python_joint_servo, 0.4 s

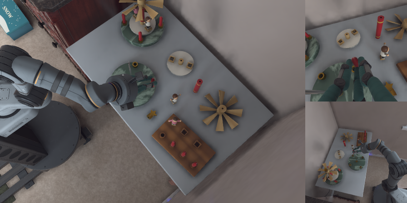R joints 37 21 8 107 37 57 48, 559 -358 121, 73 -3 -69, 31 -87 37, 16. Torso joints 510. Camera 323 -652 1051, 20 23 -95, 77 -63 0
arm.servo_j([0.646, 0.369, 0.133, 1.861, 0.652, 0.999, 0.839])
arm.gripper.move(0.016)
torso.move(0.510)

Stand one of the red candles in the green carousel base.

arm.servo_j([0.609, 0.375, 0.144, 1.936, 0.734, 0.928, 0.780])
arm.gripper.move(0.011)
